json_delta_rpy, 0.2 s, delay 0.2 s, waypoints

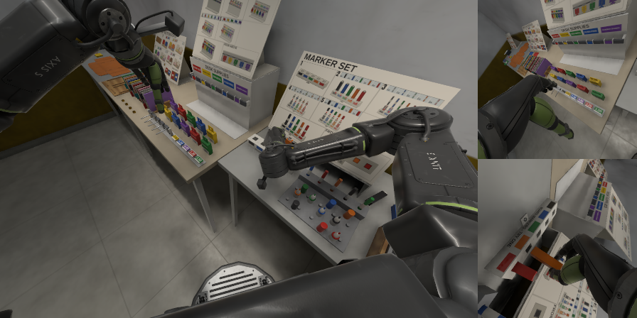R 486 -284 114, 31 -87 -39, 93 37 -8, 8, tips 15 30 124, 16 60 125, 7 45 63, -10 43 56, -22 42 51. L 555 99 300, 0 0 -100, -100 0 0, 96, tips 15 12 123, 21 -106 124, 4 -106 125, -13 -107 122, -28 -104 102. Base. Camera 99 -17 522, 64 -14 -75, -21 -98 0

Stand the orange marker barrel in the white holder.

{"right": {"position": {"x": 1.6, "y": -1.3, "z": -8.5}, "rotation": {"roll": 0.4, "pitch": -2.3, "yaw": 1.9}, "grip": 0.00, "thumb": {"thumb_x": 1.1, "thumb_y": 12.7, "thumb_z": -3.2}, "index": {"index_x": 1.8, "index_y": -11.3, "index_z": -3.8}, "middle": {"middle_x": 0.0, "middle_y": 0.0, "middle_z": -0.1}, "ring": {"ring_x": -0.1, "ring_y": 0.2, "ring_z": -0.4}, "little": {"little_x": 0.8, "little_y": -0.8, "little_z": -0.1}}, "left": {"position": {"x": 0.3, "y": 0.2, "z": -0.2}, "rotation": {"roll": 0.0, "pitch": -0.1, "yaw": 0.0}}, "base": {"forward": 0.0, "left": -0.1, "turn_left": 0.0}}
